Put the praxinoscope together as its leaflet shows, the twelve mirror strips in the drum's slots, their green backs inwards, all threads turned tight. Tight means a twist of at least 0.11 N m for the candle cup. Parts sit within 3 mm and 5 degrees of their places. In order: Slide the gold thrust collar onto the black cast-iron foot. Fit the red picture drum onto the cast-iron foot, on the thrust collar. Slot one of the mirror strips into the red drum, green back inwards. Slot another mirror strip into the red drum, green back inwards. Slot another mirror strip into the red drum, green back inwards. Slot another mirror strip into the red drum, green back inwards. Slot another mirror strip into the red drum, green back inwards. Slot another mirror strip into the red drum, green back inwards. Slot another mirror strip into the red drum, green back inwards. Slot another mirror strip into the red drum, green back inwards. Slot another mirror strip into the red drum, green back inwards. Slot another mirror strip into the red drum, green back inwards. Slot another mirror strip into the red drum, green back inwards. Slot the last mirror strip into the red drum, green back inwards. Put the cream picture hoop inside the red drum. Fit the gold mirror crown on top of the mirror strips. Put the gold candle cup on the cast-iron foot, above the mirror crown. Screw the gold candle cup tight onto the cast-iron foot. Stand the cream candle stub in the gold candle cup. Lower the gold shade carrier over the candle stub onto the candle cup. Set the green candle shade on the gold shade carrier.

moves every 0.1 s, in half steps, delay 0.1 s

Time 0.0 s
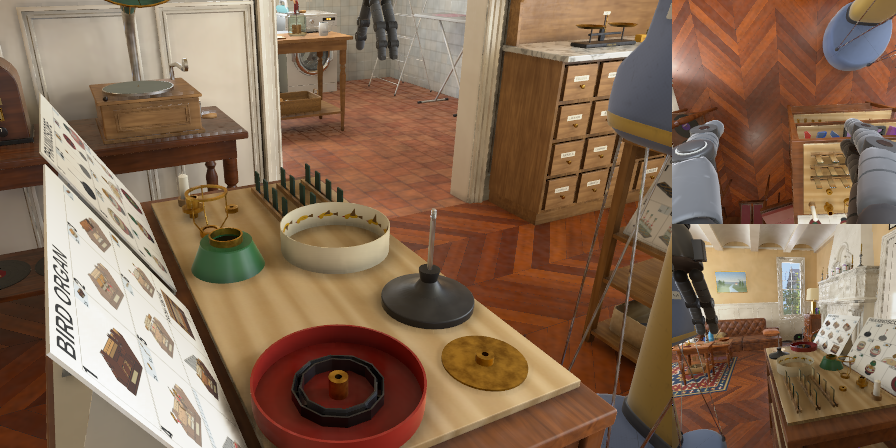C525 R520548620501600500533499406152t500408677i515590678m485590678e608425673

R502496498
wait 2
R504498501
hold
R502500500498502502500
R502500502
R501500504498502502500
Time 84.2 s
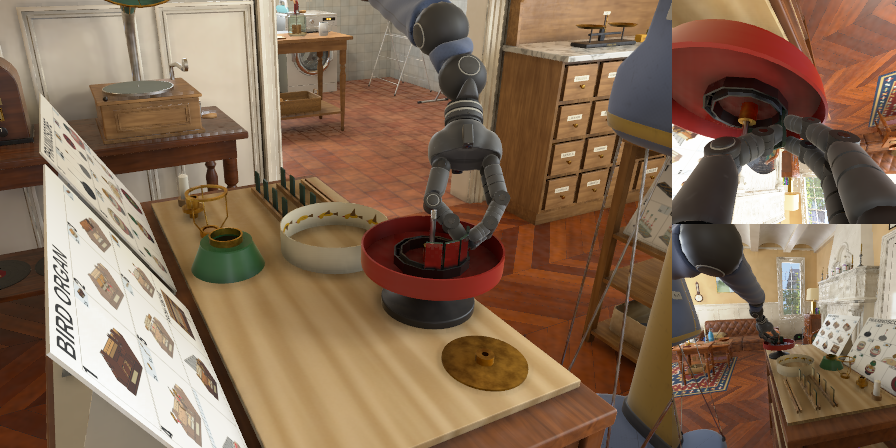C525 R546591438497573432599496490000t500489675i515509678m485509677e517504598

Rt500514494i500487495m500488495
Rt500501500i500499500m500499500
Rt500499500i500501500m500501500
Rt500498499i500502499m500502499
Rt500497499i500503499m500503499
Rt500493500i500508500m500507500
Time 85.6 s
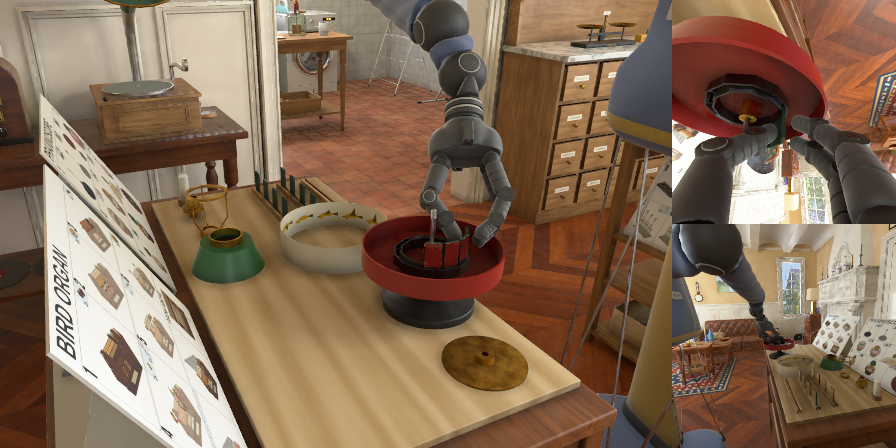C525 R546588438497573432599496490016t500480677i515519678m485519678e517501599

R478448536500496500500e516466557
R459478564500490500500e531484591
R444504584500488502500
R440512591500488502500t500499500
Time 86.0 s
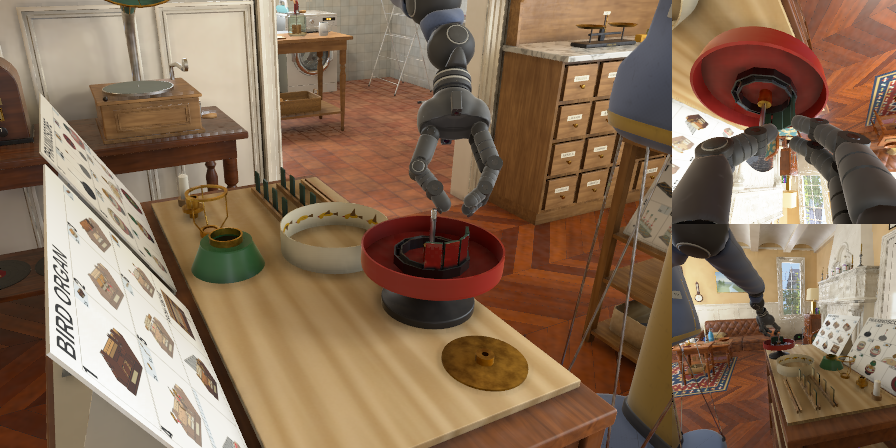C525 R539580449499573432600496495016t500480677i515519678m485519678e522497616

R441510589500488500500e547504599
R441510587500488500500e547498591
R444510586502488502500e545502580
R443512588502488502500e545500572
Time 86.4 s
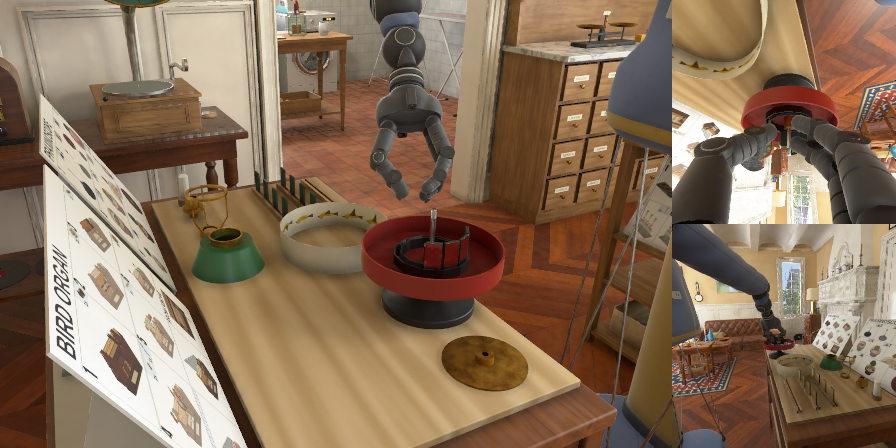C525 R526583468505573431600497503017t500479677i515519678m485519678e532497635

R441512587500488500500e543500565
R441512589500488500500e540498558
R441512589502488502500
R441510587502488502500
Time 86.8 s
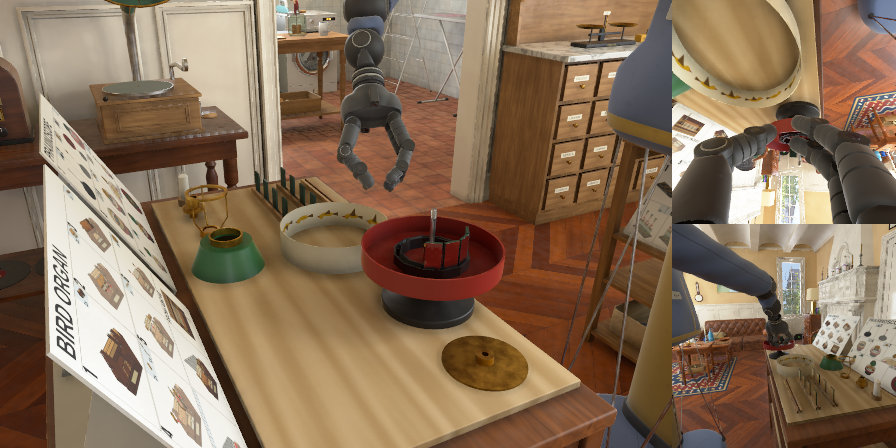C525 R513586488510572432599498513017t500479677i515519678m485519678e541496648

R442512585502488500500
R441510587502488500500
R441510587502488502500e517492522
R443510588502488502500e513488517
